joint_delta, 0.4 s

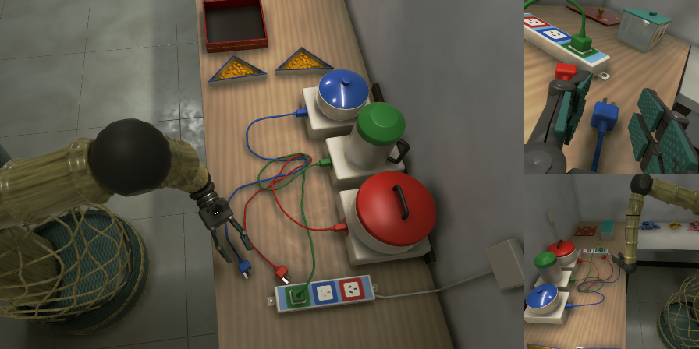R joints 111 9 18 109 -105 -90 -8, 685 -344 72, 23 -92 -32, -97 -24 0, 52. Torso joints 697. Camera 661 -609 1092, 14 41 -90, 95 -32 1

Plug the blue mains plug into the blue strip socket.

R479508485486475512510501
